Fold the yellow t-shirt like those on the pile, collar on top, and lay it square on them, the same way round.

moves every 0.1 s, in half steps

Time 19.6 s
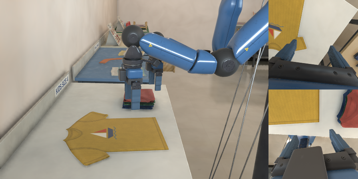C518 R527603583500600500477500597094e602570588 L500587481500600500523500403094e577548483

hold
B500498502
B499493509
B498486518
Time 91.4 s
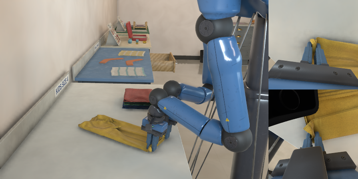C518 R537648537492600504415491552009e598609587 L520648510492600505415491552009e586605457

R498506504
R498506504502500499495 L498506501
R498504504502500499500
R498504504 L496506500
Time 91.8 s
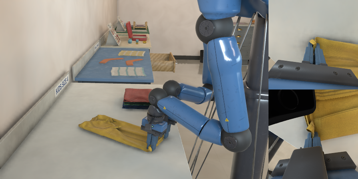C518 R537648537492600504415491552006e598609587 L520648510493600505415491552008e585605457

hold
L497504502
R498506504
hold
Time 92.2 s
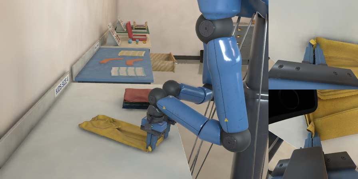C518 R536648537492600504415491552006e598609587 L520648510493600505415491552008e585605458

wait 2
R498502501 L497502499
R498494501e500488500 L497494499e500488500
R499480503e501474502 L498480501e500474500
R501466502e501462502 L500466500e500462500
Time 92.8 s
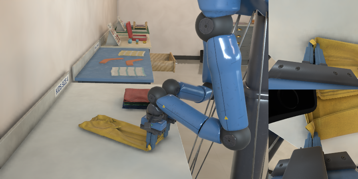C518 R536646537493600504415492552006e598606587 L520646510493600505415491552008e585603458

R500456500e500458500 L500456500e500458500
R500446500e499458498 L500446500e498458501
R500448500e499458498 L500448500e498460501
R500456500e500458500 L500456500e500458500
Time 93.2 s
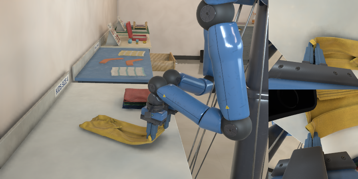C518 R536635537493600504415491552006e598597586 L520635510493600505415491552008e584593458

R500460500e500458500 L500460500e500458500
R500460500e500458500 L500460500e500458500
R500458500e500458500 L502458499e500458500
R500458500e500458500 L502458499e500458500
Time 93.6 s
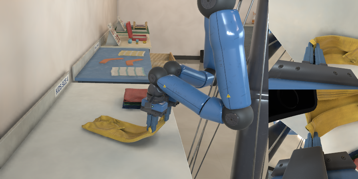C518 R536627537493600504415491552006e598588586 L520627510493600505415491552008e584584458

R500458500e500458500 L500460500e500458500
R500460500e500458500 L500460500e500458500
R500462500e501458502 L500460500e500458500
R500460500e501458502 L500460500e500458500
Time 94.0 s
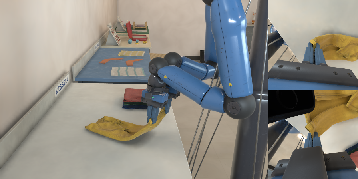C518 R536617537493600504415491552006e598579586 L520617510493600505415491552008e584575458

R502458499e500458500 L500458500e500458500
R502456499e500458500 L500456500e500458500
R500458500e500458500 L500458500e500458500
R500466500e501458502 L500466500e502458499
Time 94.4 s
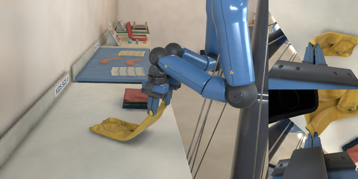C518 R536607537493600504415491552006e598569586 L520607510493600505415491552008e584566458

R500476500e504464502 L500476500e502462499
Re501480502 Le502480499
hold
hold
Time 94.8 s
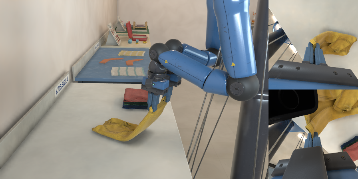C518 R536604537493600504415491552006e598564587 L520604510493600505415491552008e585561458

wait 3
L500498500
hold
R500496500 L500496500
R500490500 L500492500
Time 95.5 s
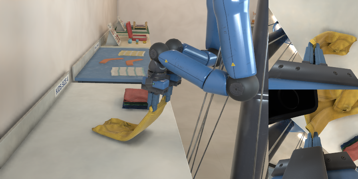C518 R536604537493600504415491552006e598565587 L520604510493600505415491552008e585561458

R498486501501500502500 L500486500
R499484503 L498484501499500503500
R497484502 L497482502
R495484503501500502500 L497484502501500502500
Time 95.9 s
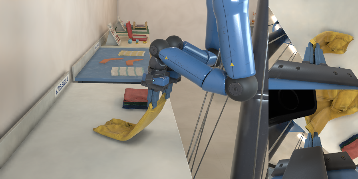C518 R536600538492600505415490552006e598565586 L519600510492600505415490552008e584561458

R493484504 L493484504501500502500
R486484509 L486486509
R478486514 L477486512
R471490518 L470490516
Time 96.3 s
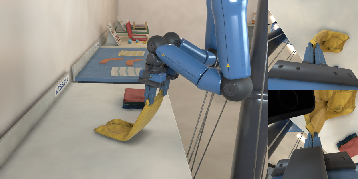C518 R533598539491599505415490552006e597565584 L516598512491599505415489552008e581562461

R466492521 L466492521
R464496522 L464496522499500498500
R463498523499500498500 L464498522
R463500523 L463498523499500498500
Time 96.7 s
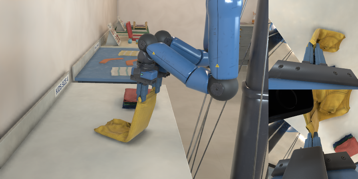C518 R524597545492600504415491552006e594565581 L507597517492600505415491552008e573564468

R462500522499500498500 L460498523498500497500
R464500522501500497500 L462500522
R468498520499500498500 L470500519
R483500511 L485500510
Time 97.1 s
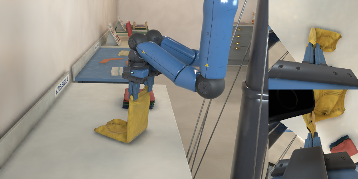C518 R516597549494600503415493552006e589565579 L500597522494600504415493552008e565565474

hold
L502498499
hold
hold
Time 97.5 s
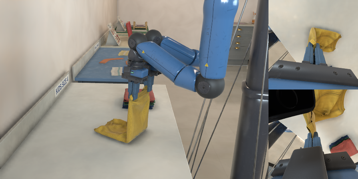C518 R517597549494600504415493552006e589565579 L500597522493600504415492552008e564565475

hold
L498500501499500498500
R499498498
hold
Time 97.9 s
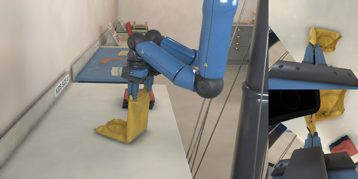C518 R516597549494600503415493552006e589565579 L500597522494600503415493552008e564565475

hold
hold
hold
hold
R489502509 L488500507
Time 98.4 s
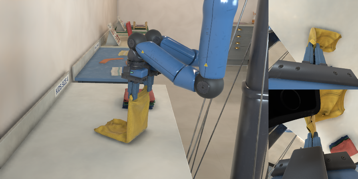C518 R516597549494600504415493552006e588565579 L500597522494600503415493552008e564565475

R477504517501498497500 L476502515
R470504519 L470504519
R466506521499500498500 L468506520499500498500
R464508522 L466508521
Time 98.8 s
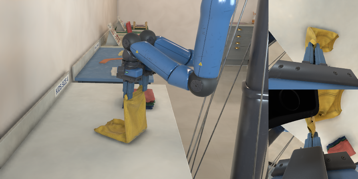C518 R510598553495600503414494551006e584565577 L494598526495600503415494552008e558565479

R466510524499500498500 L464508522499498498500
R464510525 L464510525499498498500
R461512525498500497500 L461512525498500497500
R461516525497500495500 L461516525497500495500
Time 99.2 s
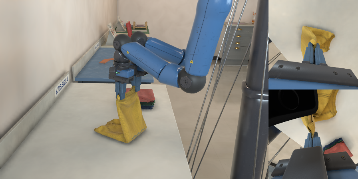C518 R502600558497600502414497551006e578564576 L486600531497600502414496551008e550564485

R461520525497500495500 L459520526497500495500
R459524526497500495500 L459524526497500495500
R460524523497500495500 L460524523497500495500
R463528523497500495500 L463526521497500495500
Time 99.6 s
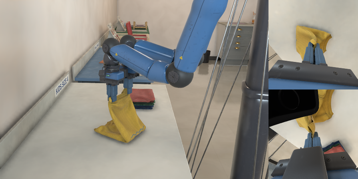C518 R493606563502600499414502551006e570563576 L477605536501600499414502551008e540561491

R464530522497500492500 L464530522497500495500
R466532521496500493500 L466532521496500493500
R468534520496500493500 L468534520496500493500
R471536518496500493500 L471536518496500493500
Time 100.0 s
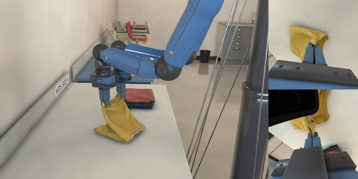C518 R486613568508600496414509551006e561560577 L469613541507600496414508551008e531556498

R473534517497500495500 L473536517497500495500
R476532515497500495500 L476532515497500495500
R481530512497500495500 L480530513497500495500
R485528510497500495500 L483526511497500495500
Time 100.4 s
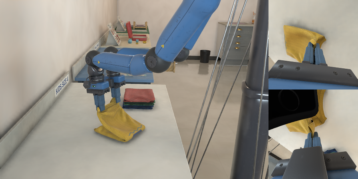C518 R480621571512599493415514551006e553557578 L464621544512599493415514551008e522550503

R486524509497500495500 L486522509498500497500
R488520507498500497500 L488520507498500497500
R490518506498500497500 L490518506498500497500
R493514504 L492514505498500497500
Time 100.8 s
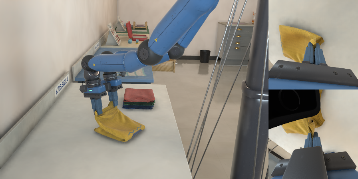C518 R477626573516598491416518550006e547554579 L461625546515598491416518551008e515545508

R493510504499500498500 L495512503
R498508501 L498506501
R500502500
hold
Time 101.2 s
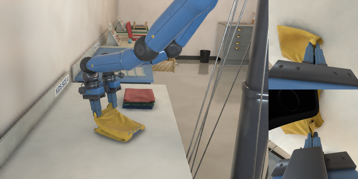C518 R476627573517598491416519550006e545553579 L460627546516598490416519551008e513542510

hold
hold
L500500500
R500508500e500508500 L500510500e497506502
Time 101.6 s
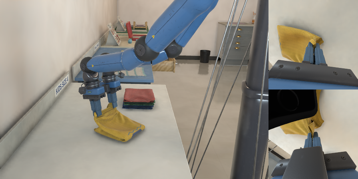C518 R477628574517598491416519550006e545553579 L460627546516598490416518551008e513542509

R500524500e498524501 L500524500e497522502
R500538500e498536501 L500538500e497534502
R500544500e498540501 L500544500e495536503
R500542500e498538501 L500542500e497536502
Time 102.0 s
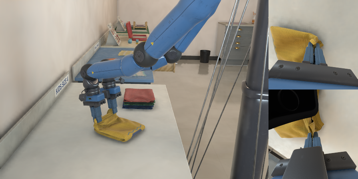C518 R477636574517598491416519550006e545559579 L460636546516598490416519551008e512548510

R500532500e501538502 L500532500e502540499
Re503528501 L500514500e503530498
Le502512499
hold
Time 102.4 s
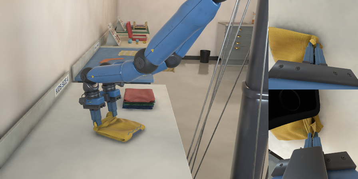C518 R476639574517598491416519550006e545565579 L460639546516598490416518551008e513554510

hold
hold
hold
Le500506500
Re503514501 L500498500e503516498
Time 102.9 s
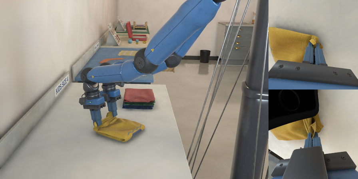C518 R476639574517598491416519550006e545565579 L460639546516598490416518551008e513554510

Re503522501 Le507526496
Re504528500 Le508534495
R500498500e504532500 Le508538495
Re504538500 Le508544495
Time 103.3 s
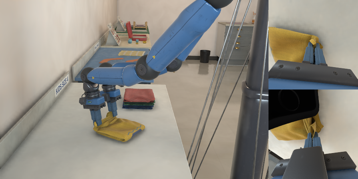C518 R476639574516598491416519550006e546571579 L460639546516598490416518551008e515561508

R502498499499500498500e503540501 Le507546496
Re503542501 Le505546497
Re501540502 Le503544498
R500500500e500540500 Le503542498
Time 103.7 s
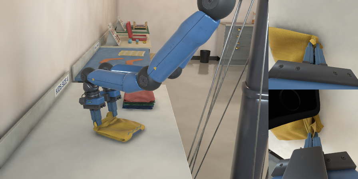C518 R477639573517598490416519550006e547580579 L460639546516598491416518551008e516571507

Re498536501 Le502538499
Re498530501 Le500532500
R500500500e498524501 Le498524501
Re500518500 L500500500e498518501
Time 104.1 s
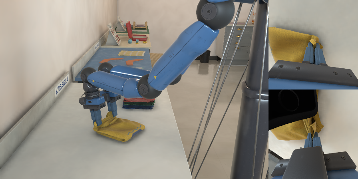C518 R477639573517598490416519550006e546587579 L460639546516598491416518551008e517579507

R500502500 Le498512501
hold
hold
hold
hold
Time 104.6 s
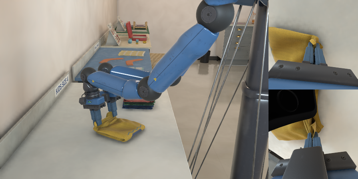C518 R476639573517598490416520550006e546588579 L460639546516598490416519551008e517580507

R501502502499500498500 L500504500498500497500
R501506502498500497500 L500506500497500495500
R500508500497500495500 L500508500497500495500
R500508500496502493500 L500510500496500493500
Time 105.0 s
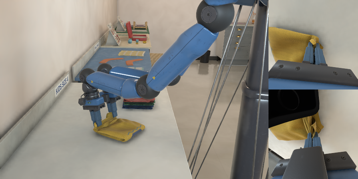C518 R477640574519597489416522550006e545587580 L460640546519598489416522550008e515579508

R498508501496502493500 L500510500496500493500
R500510500496500493500 L500510500496500493500
R500512500496500493500 L498512501495502492500
R500510500496500493500 L497512499495502492500
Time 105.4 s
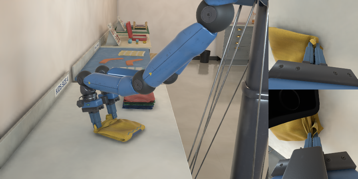C518 R476643574525596486418528550006e542585581 L460643546525596485418529550008e511574511

R498508501496500493500 L498510501496500493500
R500510500496500493500 L500508500496500493500
R500508500496500493500 L500508500497500495500
R500506500497500495500 L500506500497500495500
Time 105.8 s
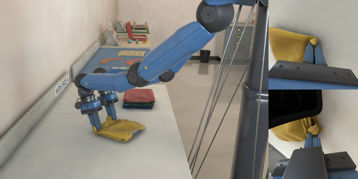C518 R476645574530594482420535549006e538583581 L460645547530594482420535549008e506568514

hold
hold
R500500500
hold
hold
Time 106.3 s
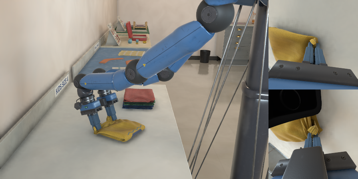C518 R476645574531593482420536548006e538583582 L459645547531593481420536549008e504566515

hold
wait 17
R498492501 L500492500501500502500
R498486501499500503500 L500486500
R498484501 L498486501501500502500
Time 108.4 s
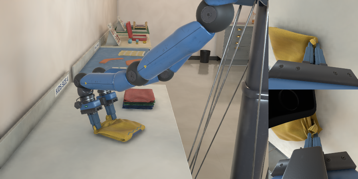C518 R476643574530594482420535548006e538583582 L459644547530594482420535549008e506568514

R498488501501500502520 L498488501501500502518
hold
R498498501 L498496501501498502500
R498498501
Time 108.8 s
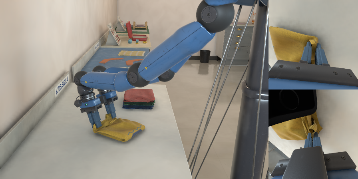C518 R475642574529594482419534548006e538583582 L459642547529594483419534549023e507569513

R498498501501500502500 L500498500501500502500
L500498500
hold
R500498500 L498498501
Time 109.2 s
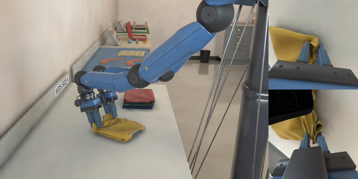C518 R475642574528594483419533549026e538583582 L459642547528594483419533549026e507570513

R498498501501500502500 L497498502501500502500
R493496504503500505500 L493498504503500505500
R490496506505500508500 L492496505505500508500
R488494507505500508500 L488494507505500508500
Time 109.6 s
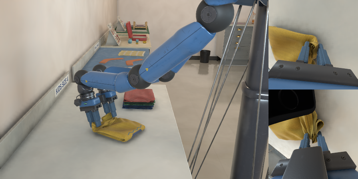C518 R474641575525596485418529549026e539583581 L457641548525596485418529549026e508571512

R486492509505500508500 L486492509504500510500
R485492510505500508500 L485490510504500510500
R486492509506500510500 L486490509506500510500
R490488506506500510500 L490490506506500510500
